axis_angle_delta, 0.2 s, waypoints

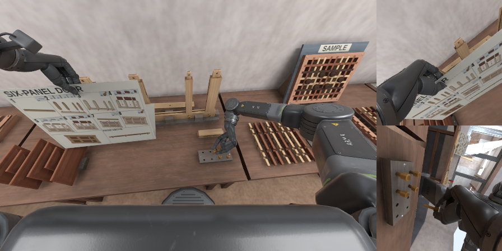R 307 -133 128, -45 76 -47, -85 -53 -3, 3, tips 15 33 124, 16 59 126, 6 44 67, -10 41 60, -21 40 54. L 394 372 410, 0 0 -100, -100 -2 0, 0, tips 17 -40 125, 25 -52 124, 5 -51 125, -12 -50 122, -28 -51 109. Base. Head 0 55. Camera 64 1 677, 57 0 -82, 0 -100 0

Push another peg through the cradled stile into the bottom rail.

right position: 0.3 -0.1 2.4; rotation: -0.20 -0.47 -0.86 9.1; gripper: 0.0; thumb: 0.1 0.9 -0.2; index: 0.1 -0.7 -0.2; middle: 0.0 0.0 0.0; ring: 0.0 0.0 0.0; little: 0.0 0.0 0.0
left position: 0.0 0.0 0.1; rotation: 0.14 -0.96 -0.25 0.1; gripper: 0.0; thumb: -0.2 -2.7 -1.2; index: -0.5 1.1 -0.5; middle: 0.0 0.7 -0.3; ring: 0.0 0.3 -0.1; little: 0.1 0.1 0.0
base: 0.0 0.0 0.0
